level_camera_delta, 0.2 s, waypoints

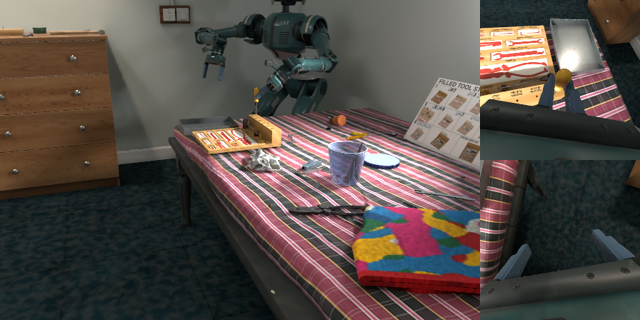R -157 397 2437, -22 94 -25, -75 0 66, 110. L 81 402 1952, -74 67 4, 7 2 100, 18. Base. Camera 575, 0 34 94, 100 0 0

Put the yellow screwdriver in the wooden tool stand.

R500500500 L500506500500500500482 B500500500
